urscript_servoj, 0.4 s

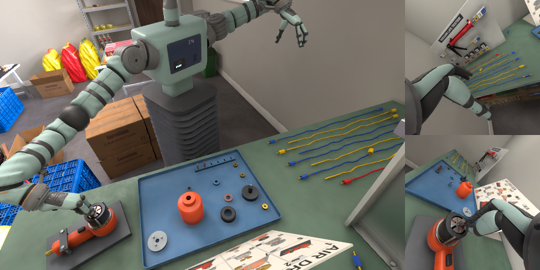R joints 15 67 24 51 136 -114 -41, 391 -622 124, 9 16 -98, 72 67 17, 0, tips 14 34 104, 15 44 106, 6 38 53. L joints 93 85 -54 124 115 -102 94, 455 233 362, 0 0 -100, -100 0 0, 81, tips 13 10 103, 18 -89 104, 3 -90 105. Torso joints 251. Base. Camera 846 -544 609, -61 47 -64, 67 73 -10
servoj([0.2538, 1.1631, 0.4226, 0.8892, 2.3790, -1.9813, -0.7164]) # right
rq_move(255) # right
set_thumb([0.014, 0.034, 0.104]) # right
set_index([0.015, 0.044, 0.106]) # right
set_middle([0.006, 0.038, 0.053]) # right
servoj([1.6155, 1.4829, -0.9510, 2.1579, 2.0024, -1.7863, 1.6471]) # left
rq_move(0) # left
set_thumb([0.013, 0.010, 0.103]) # left
set_index([0.018, -0.089, 0.104]) # left
set_middle([0.003, -0.090, 0.105]) # left
set_torso([0.251])
set_base([0.000, 0.000, 0.0000])

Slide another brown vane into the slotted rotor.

servoj([0.2557, 1.1489, 0.4210, 0.8800, 2.3627, -1.9719, -0.7369]) # right
set_thumb([0.016, 0.045, 0.100]) # right
set_index([0.016, 0.032, 0.101]) # right
